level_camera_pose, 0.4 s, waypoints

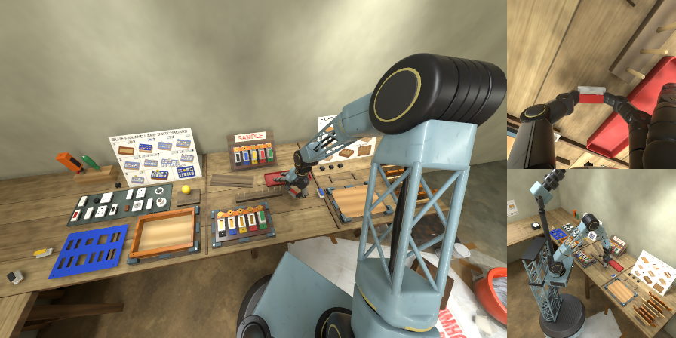R 227 821 481, 0 100 0, -64 0 77, 37, tips 0 -31 176, 30 121 161, 0 29 178, -30 121 161. Base. Head 35 52. Camera 863, 0 79 61, 100 0 0
R557705370500600500436500577037t500500500i500500500m500500500r500500500 B500500500 E500500

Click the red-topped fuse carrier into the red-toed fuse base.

R557704370500600500436500577021t500527490i500489508m500459481r500489508 E499500
